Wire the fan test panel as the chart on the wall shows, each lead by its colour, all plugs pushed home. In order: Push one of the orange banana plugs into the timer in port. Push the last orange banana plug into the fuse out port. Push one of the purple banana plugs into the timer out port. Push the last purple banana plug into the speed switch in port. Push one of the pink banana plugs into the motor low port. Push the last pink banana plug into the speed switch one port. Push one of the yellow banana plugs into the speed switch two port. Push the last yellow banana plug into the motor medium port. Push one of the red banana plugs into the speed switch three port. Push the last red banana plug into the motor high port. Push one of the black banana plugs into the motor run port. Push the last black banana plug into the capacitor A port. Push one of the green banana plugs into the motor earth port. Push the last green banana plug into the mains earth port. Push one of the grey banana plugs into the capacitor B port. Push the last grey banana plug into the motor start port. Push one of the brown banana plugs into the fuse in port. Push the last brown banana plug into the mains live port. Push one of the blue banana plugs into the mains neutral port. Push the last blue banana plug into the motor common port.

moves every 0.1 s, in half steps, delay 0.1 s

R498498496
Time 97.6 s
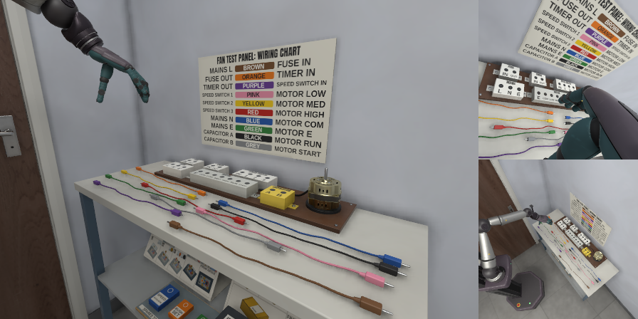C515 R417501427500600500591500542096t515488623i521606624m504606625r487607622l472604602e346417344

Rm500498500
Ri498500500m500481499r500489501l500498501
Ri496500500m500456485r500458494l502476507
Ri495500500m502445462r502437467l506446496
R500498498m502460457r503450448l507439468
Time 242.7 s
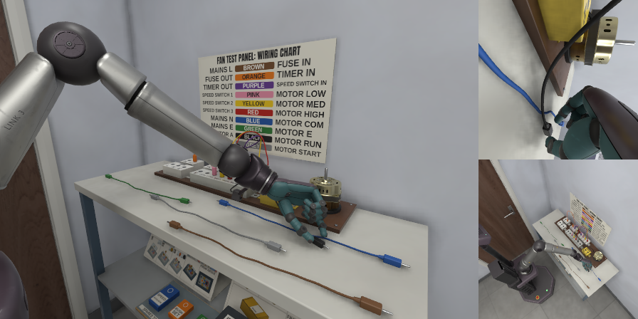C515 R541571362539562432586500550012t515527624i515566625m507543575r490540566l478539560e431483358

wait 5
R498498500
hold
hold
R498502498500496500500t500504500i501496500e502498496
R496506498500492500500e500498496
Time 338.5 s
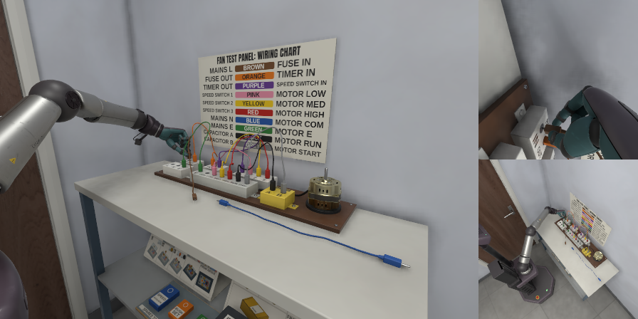C515 R446558492566569470545495589000t515537624i516558626m507545563r490543556l478542551e391503396

R503508492e508502501
R501514492
R501518490
R501522492
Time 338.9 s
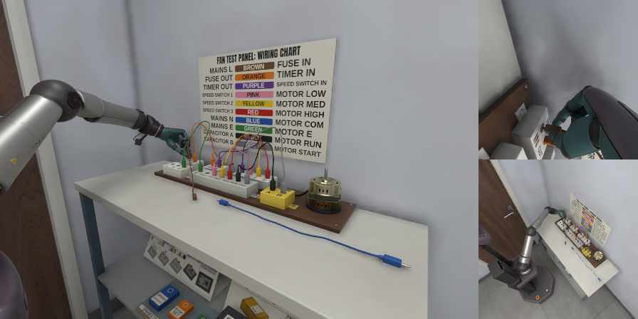C515 R446558492566569470546495589000t514537624i516558626m507545563r490543556l478542551e391503396

R501526492
R501528492
hold
R503520492t507527488m500500499
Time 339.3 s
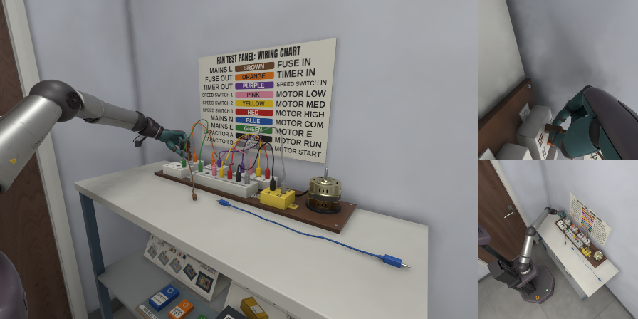C515 R446560492566569470545494589000t514538623i516558626m507545563r490543556l478542551e391503396

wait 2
R501508494t507525489i506471486
R500498496t503512496i502486495
R498494498498500502500t500499500i500501500
R496488498t500498500i500503500
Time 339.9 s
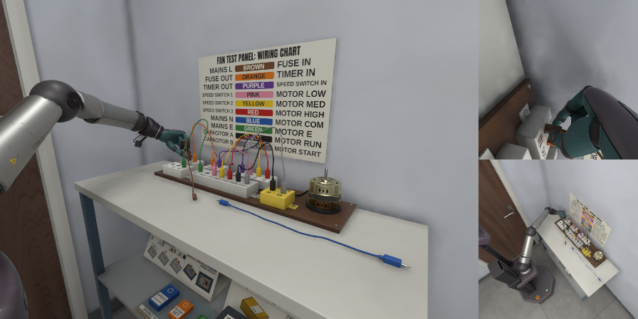C515 R446559492566569470546495589000t514537624i516559626m507545562r490543556l478542551e391503396

R490474497t500496500i500504500
R480456498t500492500i499507499m500500503r500499502l500499501
R466436497m500500505r500498506l501497503
R457422488500504500500t501495501i500503500m499499508r500499504l500498504
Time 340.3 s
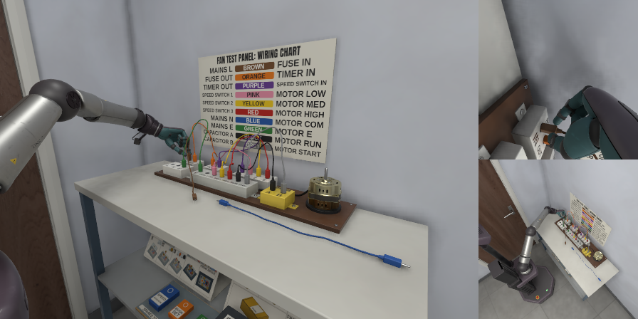C515 R445557492566569470545496589005t514534624i516563626m507545562r490543556l478542551e391502395

R451414458500512500500t501499500m499500505r500497504l501498506
R450416422500522502500t501500500i500498500m500501504r500498504
R457428388500530502500m500500502l501500504
R465442369500536504500m500500502l500500502
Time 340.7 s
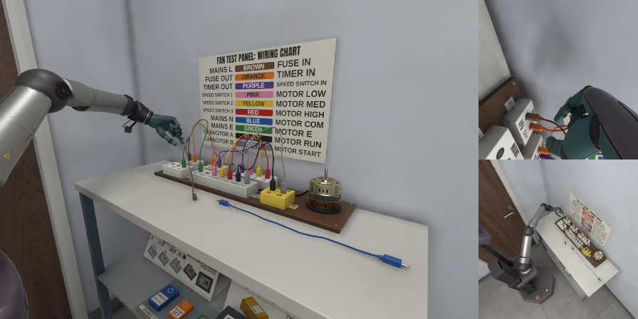C515 R437543487564569466550496586013t515528624i515567626m506545570r490540562l479539557e387495391

R478454358500540504500m500500502r500500502
R494464353500544504500m500500502l500500501e496434427
R528478360500544504500r500501501
R563492369500544504500r500501501
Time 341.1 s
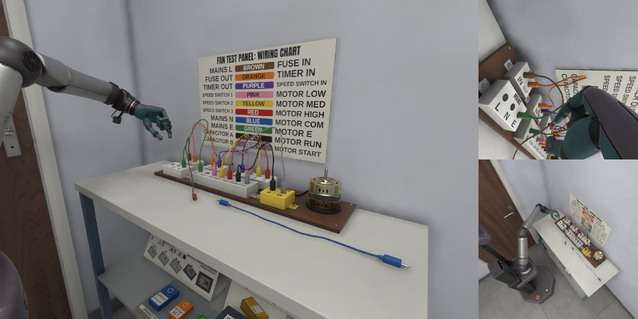C515 R432534464554570454568496574012t515528624i515566625m506544573r490539565l478539559e383482378

R593504377500544504500m500499501
R608512383500544504500
R614514387500544504500
R614518391500542504500
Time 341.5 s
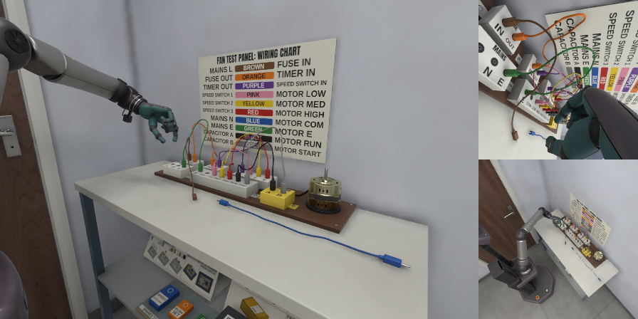C515 R444534443539572442584498554012t515528624i515566625m506543574r490540566l478539560e388476370

R605540398500538504500
R590566413500532502500
R559602439500522502500
R531626466500512500500
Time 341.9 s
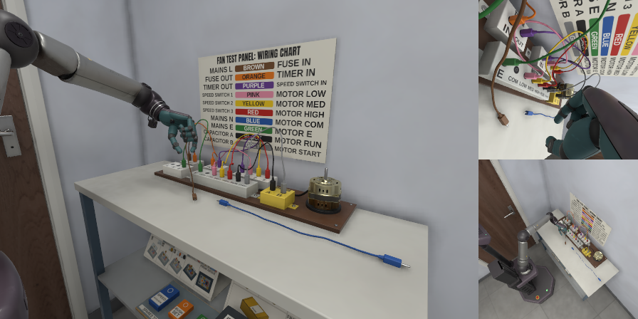C515 R462541425523572435594500534012t515528624i515566625m506543574r490540566l478539560e394475368

R511628487
R502610494
R500584496
R500562496
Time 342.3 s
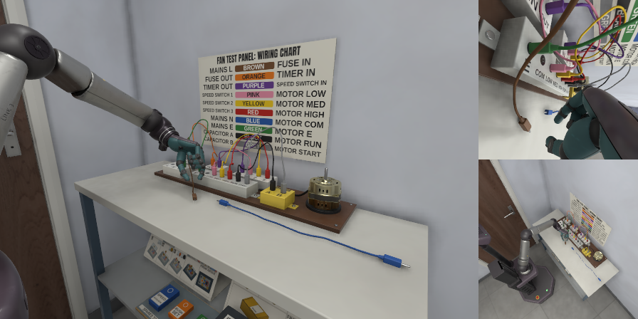C515 R466561422520572433596500529012t515528624i515566625m506543574r490540566l478539560e396480375

R500544498
R500530498
R500516498
hold
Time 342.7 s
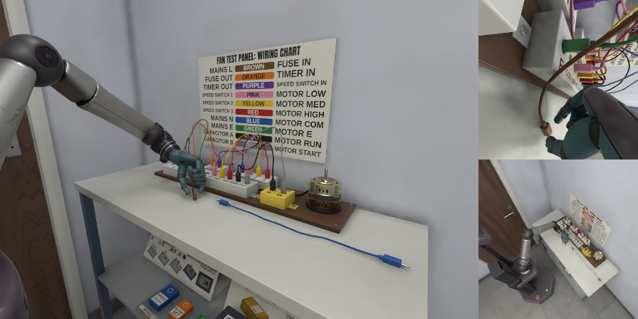C515 R466570422520572434596500529012t515528624i515566625m506543574r490540566l478539560e396483379

R500502498
R500500498
hold
hold
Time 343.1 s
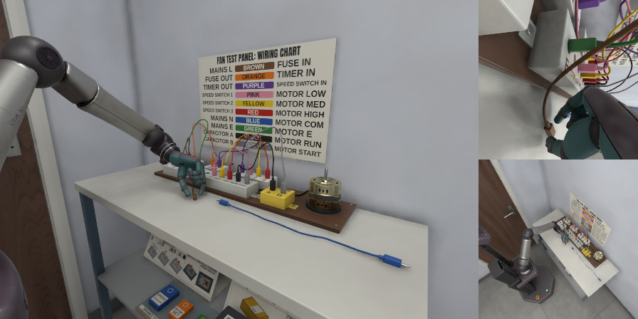C515 R466571422520572434596500529012t515528624i515566625m506543574r490540566l478539560e396483379

R500502498500498500500t500504500i500495500
R498508500e508502501
Rt500504500i501495500e508504503
R500506498t500504500i501495500
Ri501495500
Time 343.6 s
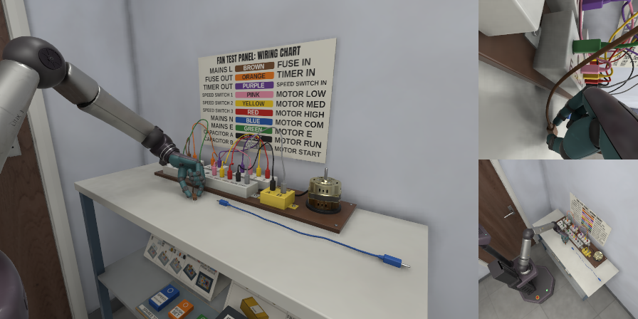C515 R465572422521572434596500530005t515532624i516561625m506543574r490540566l478539560e397484379

Rt500504500i500495500
Rt500502500i500497499
R500496498t501506498i501493497m500500498r500500498l501500499
R500488500t501511496i502489495m500500497r500500497l501500497
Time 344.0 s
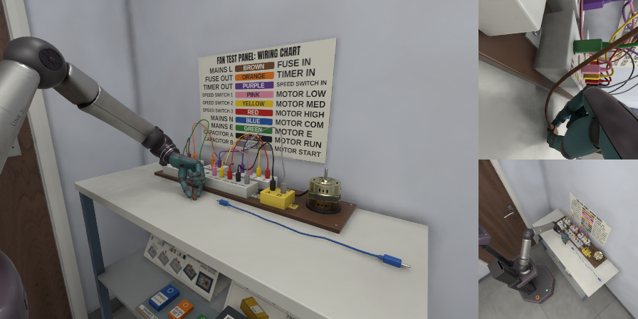C515 R465573422521572434596500530002t515533625i516558626m506543574r490540566l478539560e397484379

R498478504t501512496i502489496m500500497
R498462506m500500497r500500497l501500497
R497454508m500500497r500500497
R498462506i502489496m500500497l500500498
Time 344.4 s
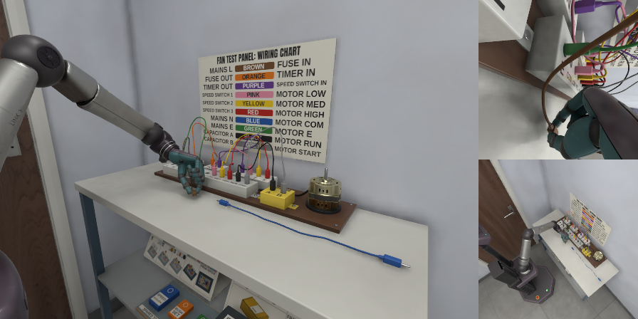C515 R465569423520572434596500530001t515534624i516557625m507544570r490540562l479539556e397483378

Rm500500497r500500497l500500498
hold
Rm500500497r500501497l500501498
hold
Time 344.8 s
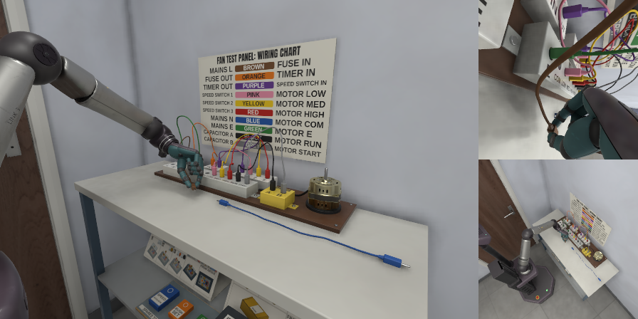C515 R465565424520572434596500530001t515534624i517557625m507544567r490540559l479539554e397482377

Rt502512496m500500497r500501498l500501498
hold
hold
Rm500501499r500501499l500501499
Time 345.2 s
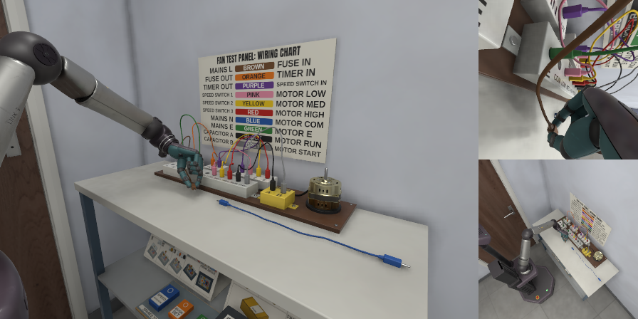C515 R465565424521572434596500530001t515535624i517557625m507544564r490541557l478541552e397482377

R496496504504496504500
R485488515513490513500
R470476528526484524500r499502499
R454466540539476537500
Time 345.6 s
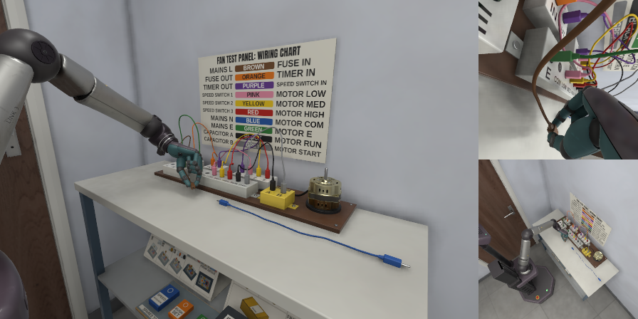C515 R463565425520575437594503533001t515535624i517557625m507545563r490542556l478541551e397481376

R444462549546470546500
R439458555552468551500
R437458559554466553500
R437458561554466553500
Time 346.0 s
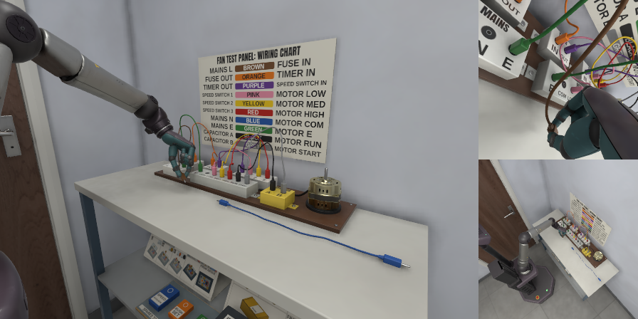C515 R453559435506592461585516550001t515535624i517557625m507545563r490543556l478542551e399473364

R437458561554466553500
R439458561556466553500
R441460559556466553500
R443462561556466553500
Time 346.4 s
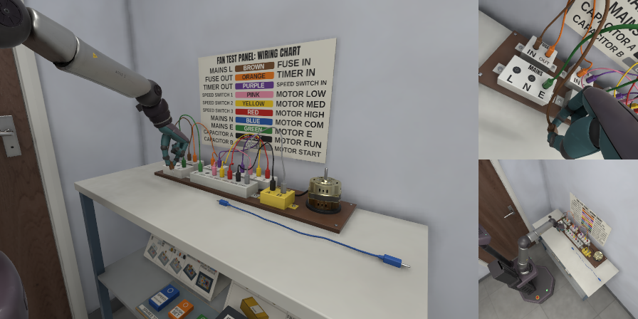C515 R441553447481598489566521572001t515535624i517557625m507545563r490543556l478542551e404469353

R452464568554466553500
R471464584554466555500
R498468596554468553500
R521478606552470551500
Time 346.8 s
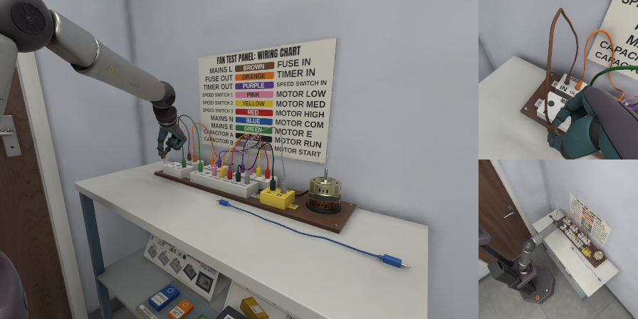C515 R432547460452587510544514589001t515535624i517557625m507545563r490543556l478542551e415471349

R534496595544474544500
R529524565532484531500
R517544534
R505548510507498507500
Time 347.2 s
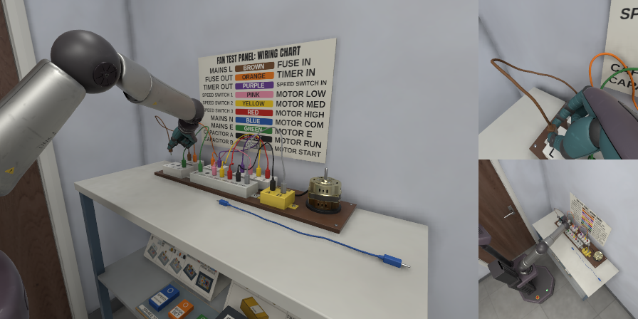C515 R436546475433572520530502595001t515535624i517557625m507545563r490543556l478542551e437487356

R502538502
R500524500
hold
R498504498
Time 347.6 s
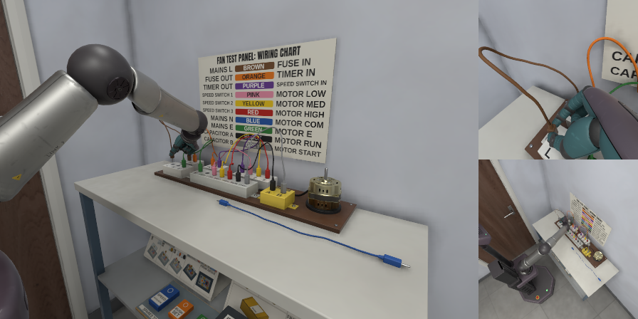C515 R436553476431569521530500596001t515535624i517557625m507545563r490543556l478542551e441492358

hold
hold
hold
hold
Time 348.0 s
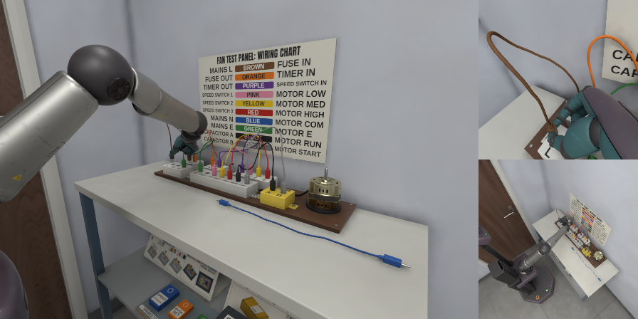C515 R436553476431569521530500596001t515535624i517557625m507545563r490543556l478542551e442492358

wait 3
R498502500
R500506500
R500512500
R500514498
R498516498
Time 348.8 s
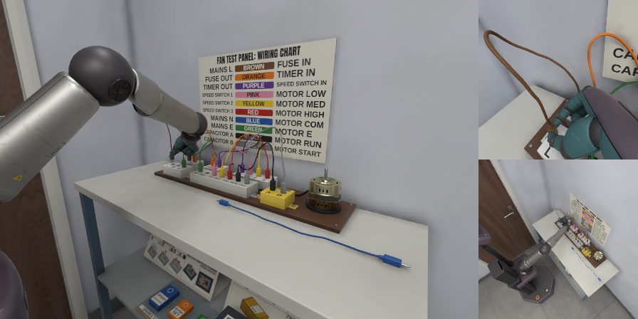C515 R436554477431569521530500596001t515535624i517557625m507545563r490543556l478542551e442492358

R498514496
R500512496
R500508498
hold
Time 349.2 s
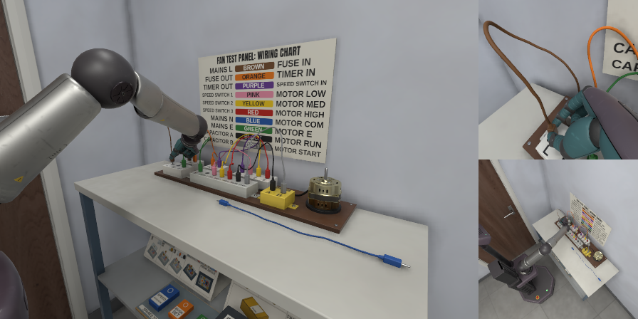C515 R436556476431569521529500596001t516535624i517557625m507545563r490544555l478542551e443493358

hold
hold
R498508498
R496512496t501518493i503481492m500500501r500499501l500500501
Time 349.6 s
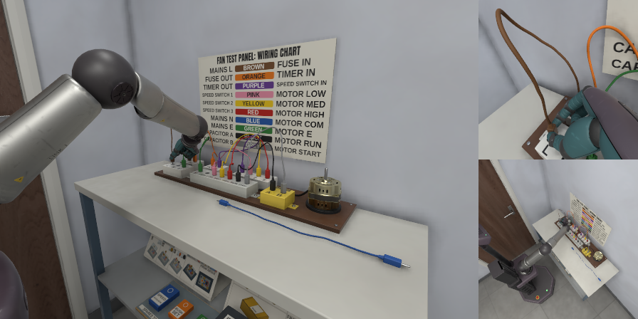C515 R436557477431569521529500596001t516535624i517557625m507545563r490544555l478542551e443493358

Rt502528488i505472486
Ri504471485
Rt503528487m500500499l501500500
hold
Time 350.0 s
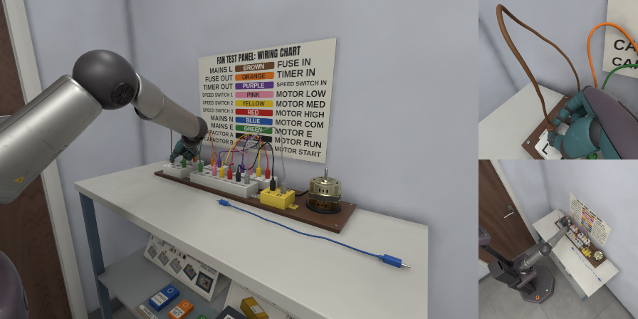C515 R436558476431569521530500596000t516536624i517557625m507545564r490543556l478542551e443494358

hold
R498510498
R498516498
R498520496
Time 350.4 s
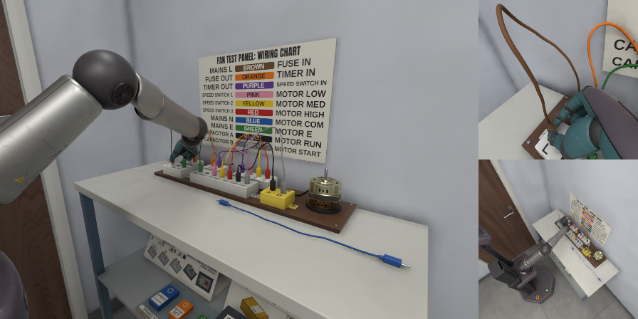C515 R436558476431569521530500596000t516536623i517557625m507545563r490543556l478542551e443494358

R498524496
R498526496
R496528496
hold
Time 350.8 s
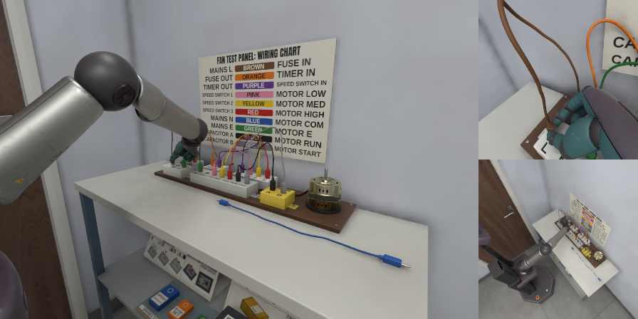C515 R436559476431569522530499596000t517536623i517557625m507545563r490543556l478542551e444494359

hold
hold
R498508498t501527488
R498498500t500518493i502481491m500500502r500499502l500500501
